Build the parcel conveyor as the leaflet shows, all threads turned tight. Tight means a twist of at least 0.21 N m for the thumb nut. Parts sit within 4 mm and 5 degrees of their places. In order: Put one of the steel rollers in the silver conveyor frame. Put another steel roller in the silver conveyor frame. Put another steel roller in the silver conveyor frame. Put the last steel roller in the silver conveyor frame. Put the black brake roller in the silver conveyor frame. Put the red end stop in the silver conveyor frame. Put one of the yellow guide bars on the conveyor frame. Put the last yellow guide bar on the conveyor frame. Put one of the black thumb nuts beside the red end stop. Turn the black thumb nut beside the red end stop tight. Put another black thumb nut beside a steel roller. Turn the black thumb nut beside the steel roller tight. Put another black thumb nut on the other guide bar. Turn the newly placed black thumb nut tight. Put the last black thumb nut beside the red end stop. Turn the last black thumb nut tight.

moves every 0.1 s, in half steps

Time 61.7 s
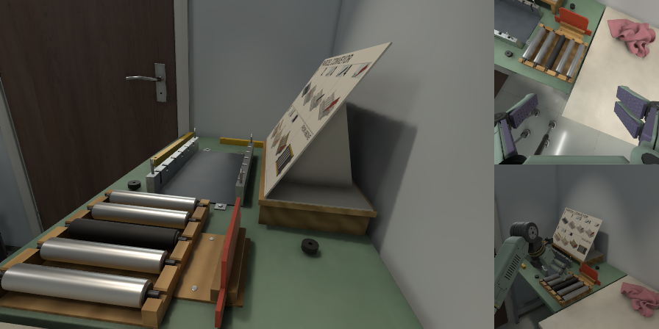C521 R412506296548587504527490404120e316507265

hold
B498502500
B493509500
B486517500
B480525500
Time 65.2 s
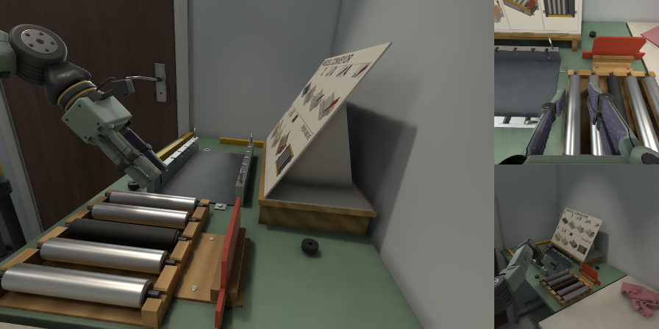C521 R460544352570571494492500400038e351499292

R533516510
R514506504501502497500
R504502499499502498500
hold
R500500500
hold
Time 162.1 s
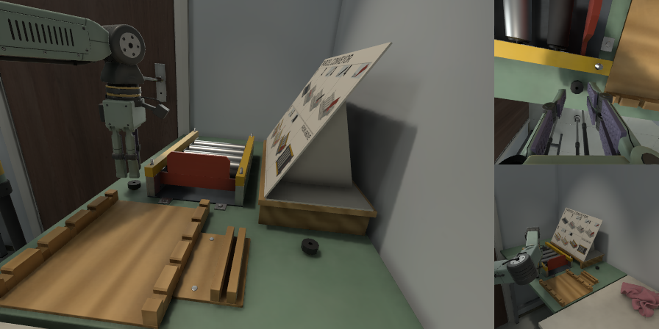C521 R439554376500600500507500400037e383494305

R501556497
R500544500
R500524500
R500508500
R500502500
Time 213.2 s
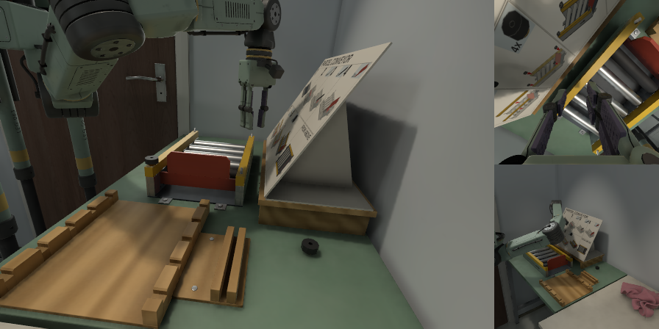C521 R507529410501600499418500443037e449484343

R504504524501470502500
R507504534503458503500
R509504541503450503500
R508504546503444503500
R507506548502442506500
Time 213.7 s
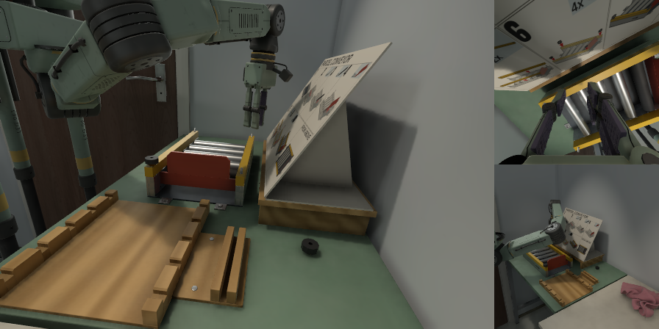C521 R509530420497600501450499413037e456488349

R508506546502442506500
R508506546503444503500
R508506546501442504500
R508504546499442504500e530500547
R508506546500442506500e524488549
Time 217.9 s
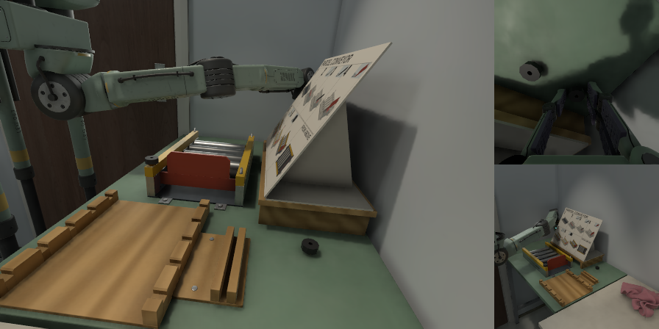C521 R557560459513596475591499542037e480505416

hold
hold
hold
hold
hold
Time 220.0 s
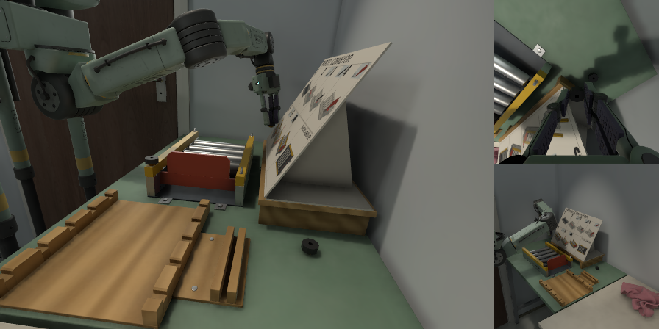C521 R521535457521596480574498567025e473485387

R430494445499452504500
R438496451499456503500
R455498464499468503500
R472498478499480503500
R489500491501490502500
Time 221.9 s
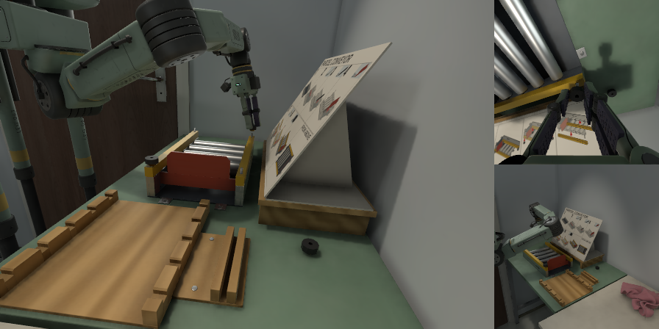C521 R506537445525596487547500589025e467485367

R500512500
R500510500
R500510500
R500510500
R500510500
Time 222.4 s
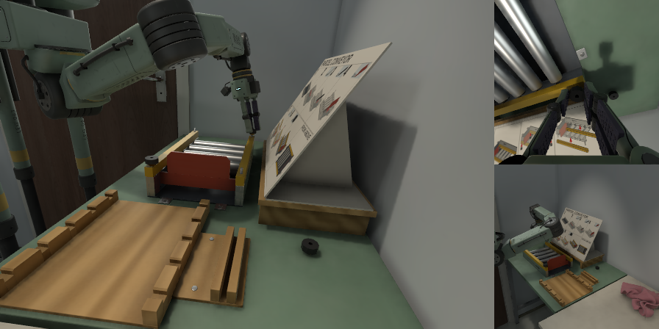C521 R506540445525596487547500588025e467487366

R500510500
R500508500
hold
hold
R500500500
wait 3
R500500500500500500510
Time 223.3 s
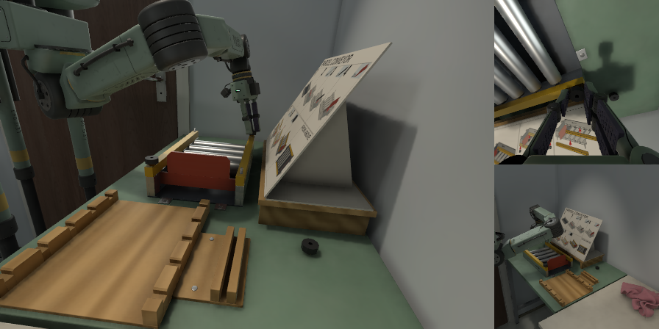C521 R506541445525596487546500589025e467487366

R500500500500500500507
hold
hold
R500502500501500504500
R502504499506500511500
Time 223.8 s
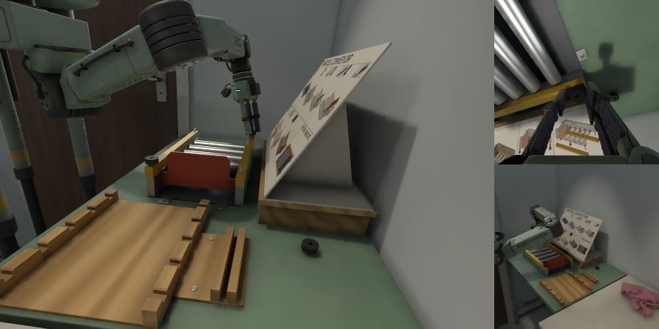C521 R506541445523597488546500589033e468487366

R501506497510500518500
R501506497514502523500
R502506499514500523500
R502504499511500522500
R502504499508500518500
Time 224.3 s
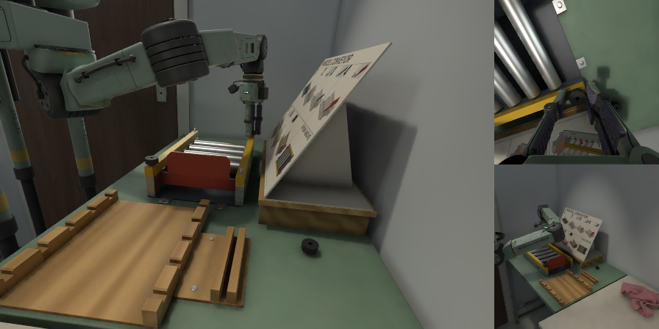C521 R507543445505600498547500588033e469494364

hold
hold
R500500500500500500500
R500500500
R500500500500516500487
R500500500500556500500
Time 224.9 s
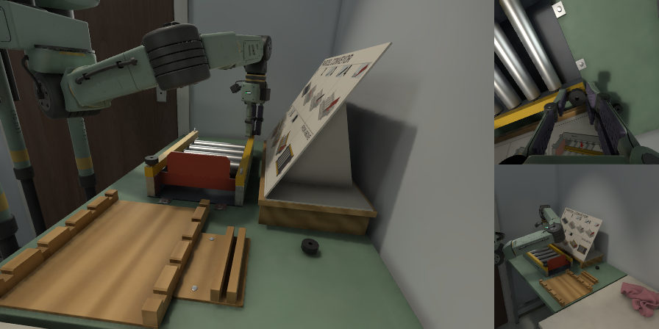C521 R507543445501600500551500586031e469495364

R500500500500590500500
R500500500500602500500
R500500500502606499500
R499500498500604500493
R499500498500606500504e492478501
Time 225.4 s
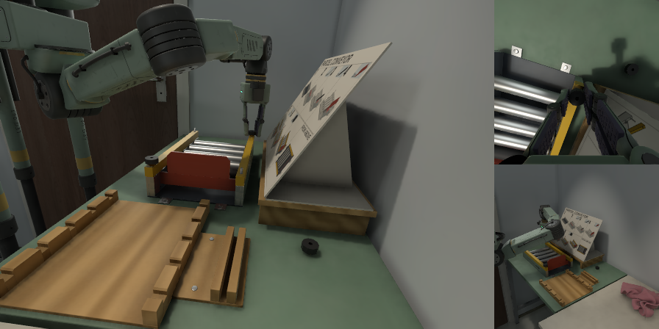C521 R507543445501600500599499512025e467489364

R499500498500604500500e500500500
R497500499500604500500
R497500499500604500500e500500500
R497500499500604500500e501506497
R497500499501604502500
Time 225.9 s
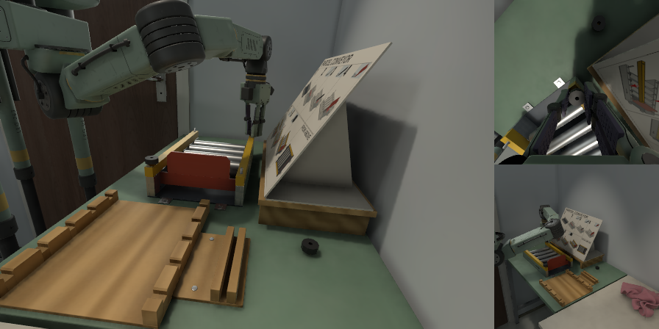C521 R508543445502600500566499424025e467488364

R496500499501604502500e502504499
R496500499501602502500e501506497
R496500499501604502500e500500500
R496500499501602502500e502506499
R496500499501602502500e500502500
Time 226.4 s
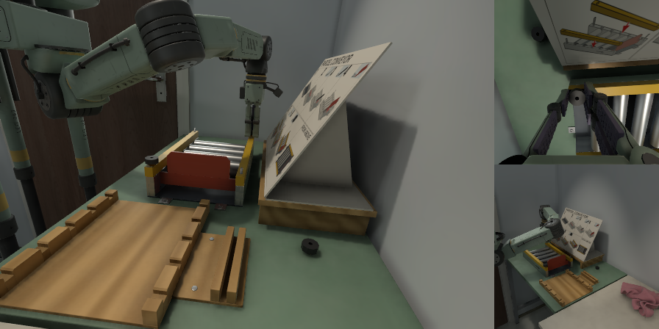C521 R508543445502600500474500403025e467488364

R494500500501604502500e496490501
R494500500501604502500e502504499
R494500502501604502500
R494500502501570502510
R494500502500488500507
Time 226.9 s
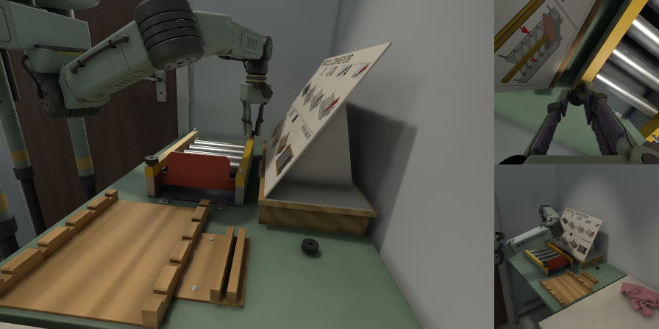C521 R508543445501600499409501459026e466486365

R496500501500418500500e509528495
R500500500500392500500
R502500499501388502500
R500500500500390500500
R500500500500390500500
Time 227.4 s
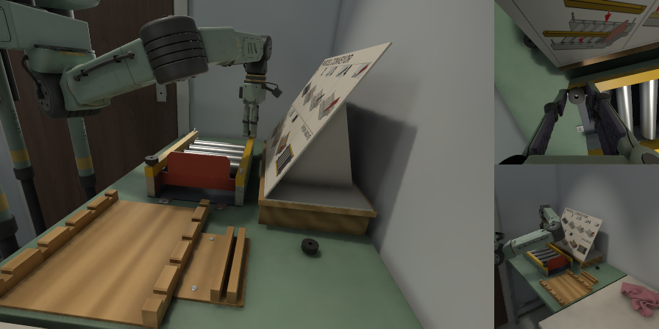C521 R507543445501600500477500403032e469494364

R500500500498390501500
R500500500498390501500
R501500502500392500500e504514501
R500500500500390500500e500500500
R500500500500390500500
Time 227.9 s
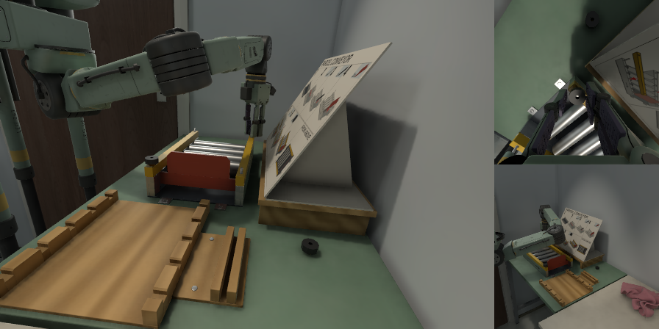C521 R507543445501600500572499431032e470498364

R500500500500392500500
R500500500500388500500e497494499
R500500500499388498500
R500500500499390498500
R500502500500392500500e500498500
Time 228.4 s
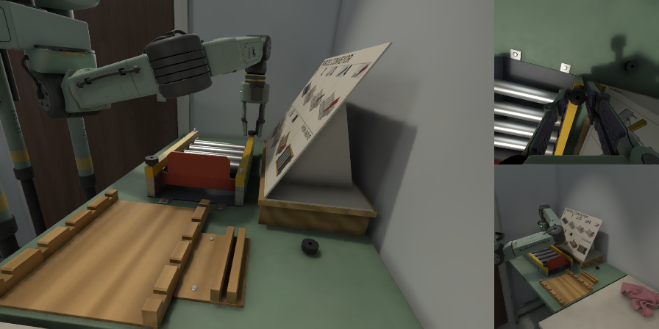C521 R507543445501600500596499527032e471500364

R500500500498390501500e496484499
R499498498498390501500
R500500500500388500500e503508501
R500502500500390500500e497492499
R500500500500390500500
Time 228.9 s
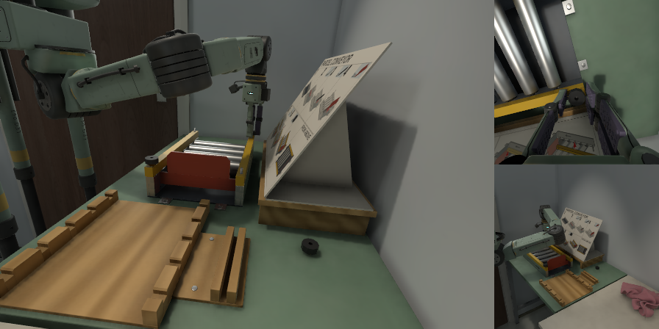C521 R507543445501600500526500597032e470498364

R500498500500390500500
R500500500498388501500e498494501
R500500500498406501500e494478500
R500498500500450500500
hold
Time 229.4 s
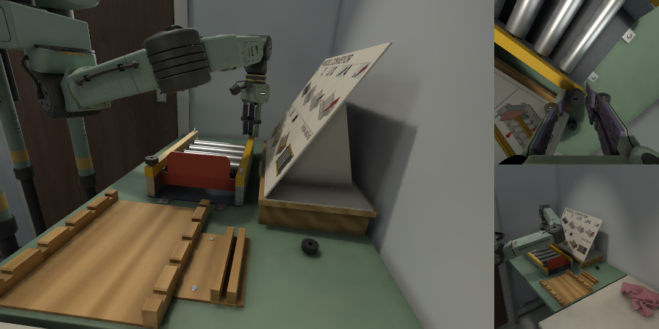C521 R507543445501600500446500584032e470497364

hold
hold
R500500500500546500488
R500502500500592500500
R500500500500610500500
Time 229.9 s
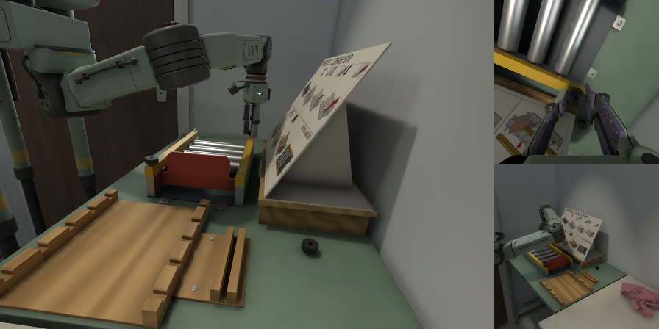C521 R507543445501600500477500597028e469495364

R498500501500608500500
R500500500500610500500
R500500500502608499500
R500500500502610499494
R500500500500612500500e500500500
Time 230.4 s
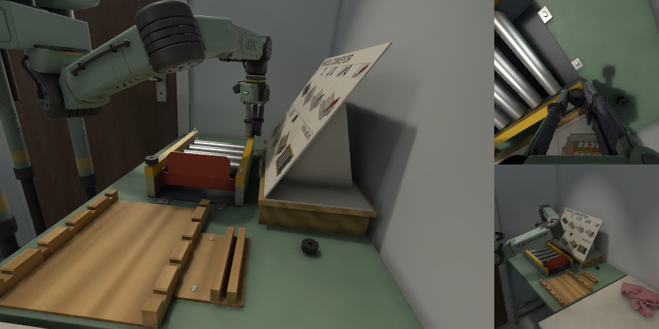C521 R507543445501600500571499570025e467487364

R498500501500610500500
R497500499500612500500e499502498
R497500499500608500500e501504497
R497500499500610500500
R497500499500610500500e499502498
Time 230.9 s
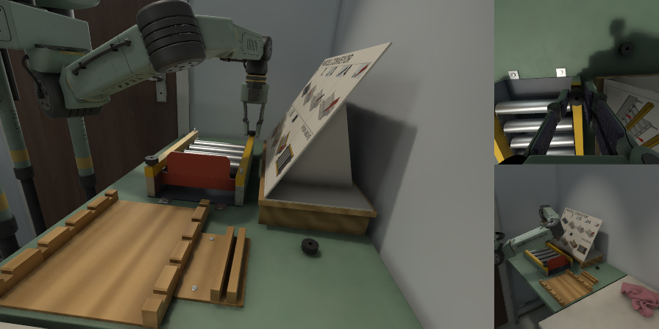C521 R508543445501600500597499475025e467487365

R497500499502612499500
R496500499500608500500e501506497
R496500499500610500500e503510497
R496500499501610502500
R496500499501610502500e500502500
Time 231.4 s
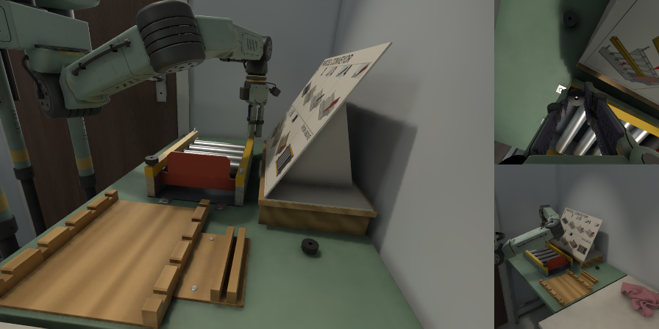C521 R508543445501600500528499404025e467487365

R496500499501612502500e499502496
R494498502503610501500e497496499
R494498502502610499500e501504497
R494498502502608499500
R496498501503608501500e504510501
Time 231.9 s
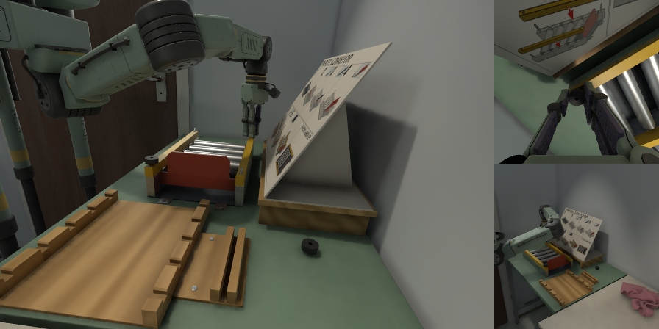C521 R508543445501600499431501428025e466487364

R496498501503594501510e504512499
R497498503503520501507
R497498503500436500500
R500502500500398500500
R500502500500390500500e512536498
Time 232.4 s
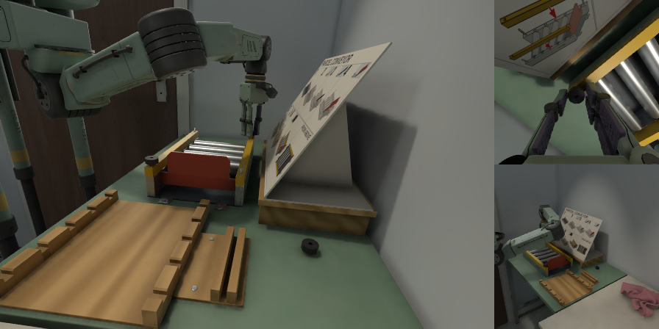C521 R507543445501600500435501424032e468492364

R500500500500390500500
R500500500498390501500
R500500500498390501500
R500500500500388500500
R500500500500392500500e497494499
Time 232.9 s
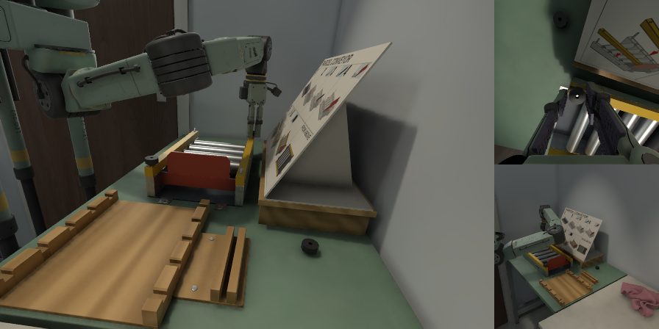C521 R507543445501600500532500405032e470499364

R500502500500392500500
R500500500499388498500
R500500500500390500500e500500500
R500500500498388501500e497492499
R499498498500390500500
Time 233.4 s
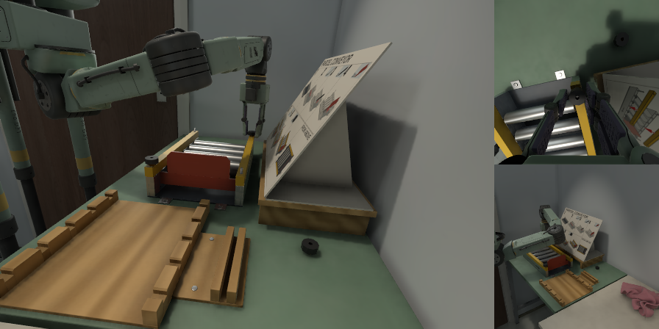C521 R507543445501600500598499479032e470498364

R500500500500388500500e502508499
R500502500500388500500e495488497
R500500500500392500500
R500498500498390501500
R500500500500388500500e501496502
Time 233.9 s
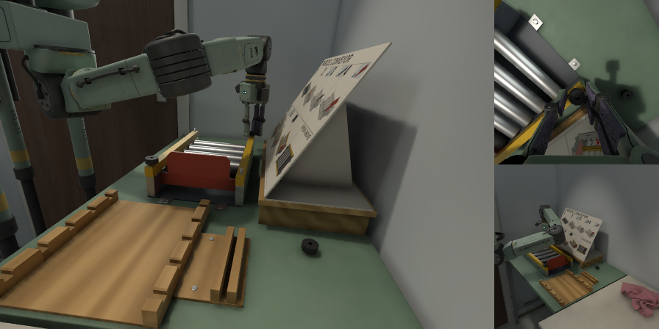C521 R507543445501600500568500574032e471499364

R500502500500390500500
R500500500499388498500e499502498
R500500500500388500500e498496501
R500500500498392501500e498492501
R500500500500398500500
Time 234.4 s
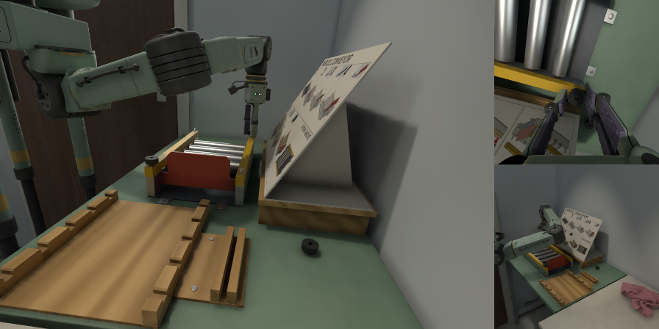C521 R507543445501600500471500596032e470498364

R500500500500436500500
hold
hold
R500500500500500500500
hold
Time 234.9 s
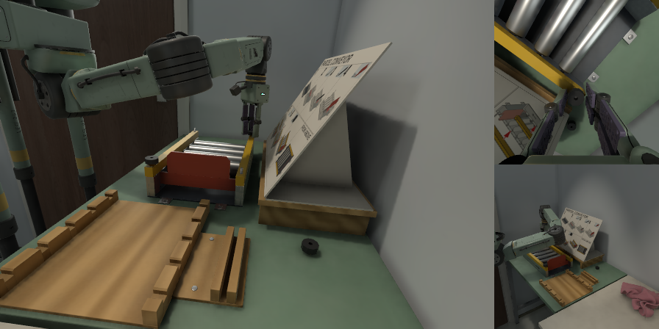C521 R507543445501600500445500584032e471499364

R500500500500508500488
R500500500500546500500
R500500500500588500500
R498500501500606500500
R498500501500610500500
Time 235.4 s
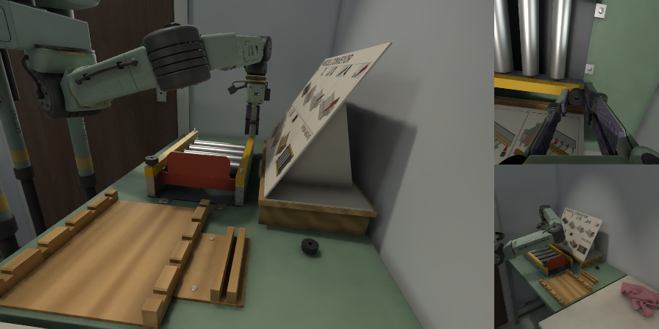C521 R507543445501600500507500600025e470496364

R498500501502610499500e490468501
R498500501500608500494
R498500501500610500500
R498500501502610499500
R498500501500612500500e497496499
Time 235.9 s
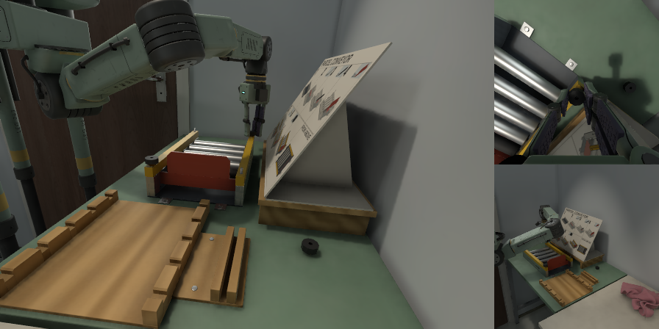C521 R507543445501600500589499545025e467488365

R497500499500610500500
R497500499502610499500e501506497
R497500499500608500500e501506497
R497500499500608500500
R496500499500612500500e499502498
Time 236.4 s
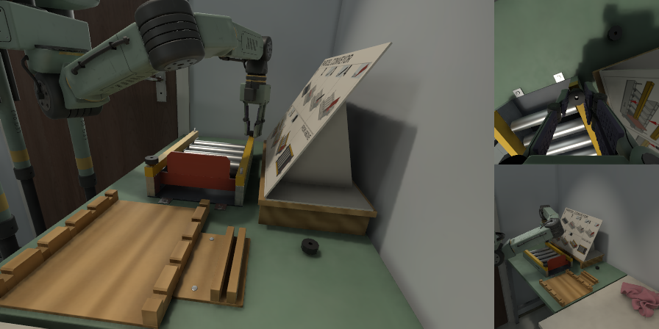C521 R508543445501600500585499447025e467487365

R496500499500612500500
R496500499500612500500e497496499
R496500499500608500500e503508497
R496500499503612501500
R496500501503612501500e501508497
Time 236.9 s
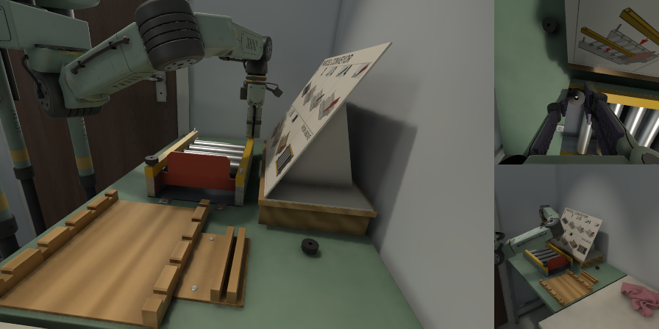C521 R508543445501600500496500400025e467487364

R496500501501608502500e502508499
R496500501501610502500e497496499
R496500501502610499500e501504497
R496500501502610499500
R496500501503596501510
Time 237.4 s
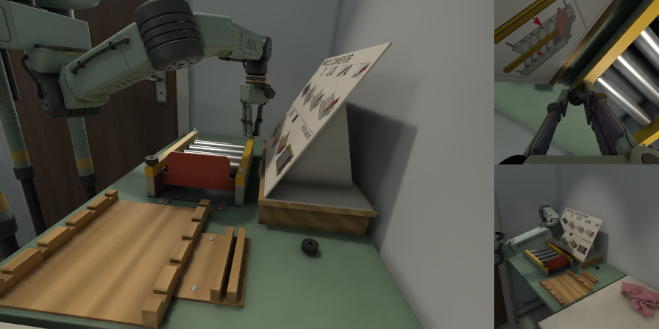C521 R508544445501600499413501451025e467487364

R496500501501518502507
R498500501500436500500e510526497
R500500500500396500500
R500500500500392500500
R501500502500392500500
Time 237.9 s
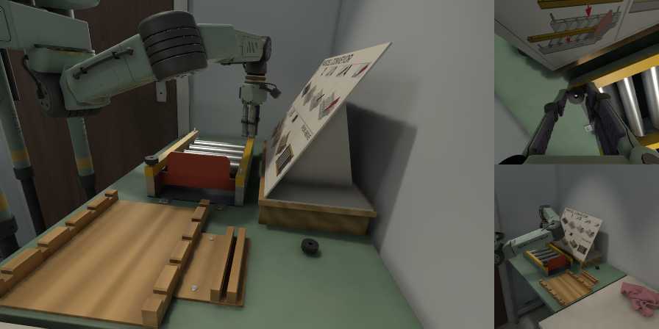C521 R507543445501600500460500408032e468492364

R501500502500390500500
R500500500500388500500
R500500500500390500500
R500500500498388501500
R500500500499388498500e503508501
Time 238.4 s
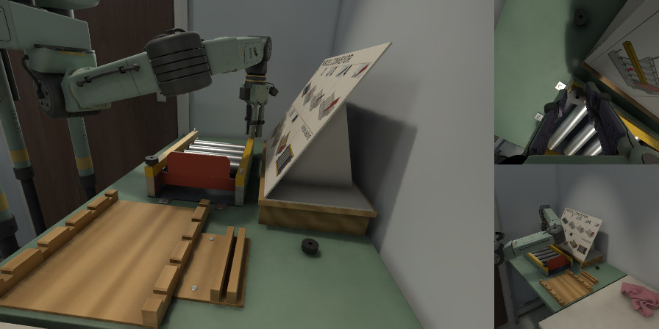C521 R507543445501600500559499419032e470498364

R500500500500390500500e497496497
R499500498500390500500
R500500500500390500500
R500502500498390501500e498492501
R500500500498388501500
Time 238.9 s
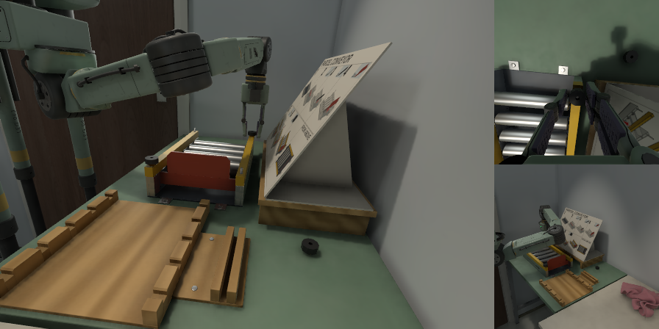C521 R507544445501600499600499510032e470498364

R500498500500392500500
R500500500500388500500e499502498
R500502500500390500500e495486497
R500500500500388500500
R500500500500388500500e502508499
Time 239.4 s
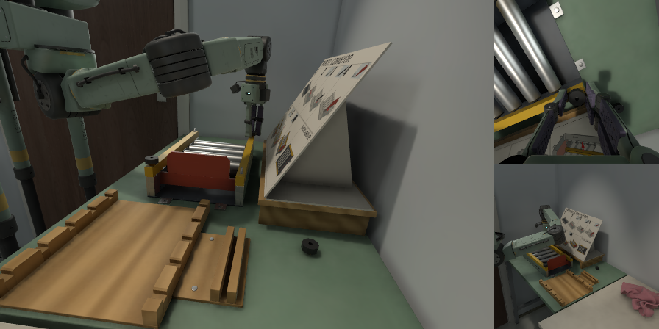C521 R507543445501600500541500591032e470499364

R500500500500392500500e498492501
R500500500499392498500
R500500500499390498500
R500500500498398501500
R500500500498434501500
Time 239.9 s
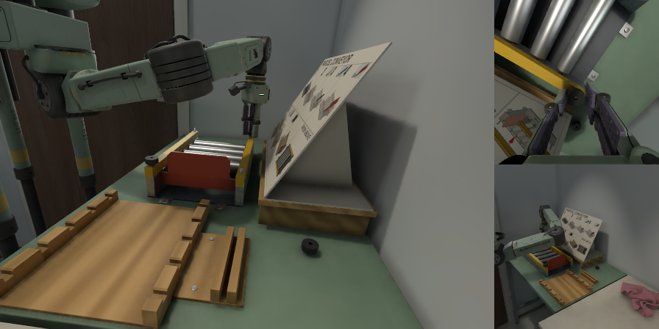C521 R507543445501600500449501586032e471501364

R500500500500476500500
hold
hold
R500500500500546500488
R500500500500592500500
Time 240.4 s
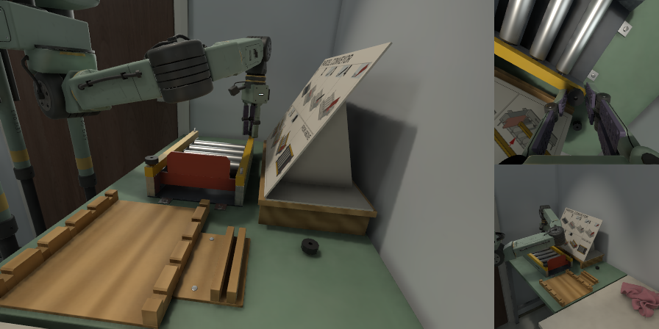C521 R507544445501600500466500594031e471501364

R500500500500610500500
R500500500502610499500
R498500501502610499500
R498500501500612500500
R499500503501612502493
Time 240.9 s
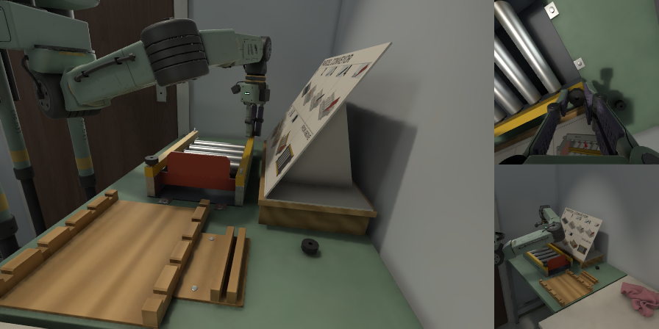C521 R507544445501600500564500577025e469494364

R498500501503608501504
R498500501502610499500
R498500501500612500500
R498500501500610500500e498492501
R498500501500608500500
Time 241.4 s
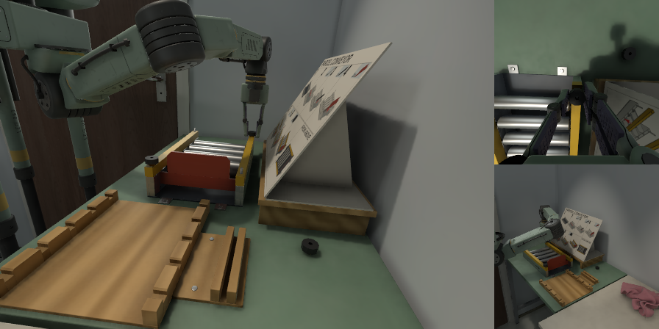C521 R507544445501600500599499485025e467488364

R498500501500610500500e500500500
R498500501500612500500e502506499
R497500499500610500500e500502500
R497500499500612500500e501508497
R497500499501608502500
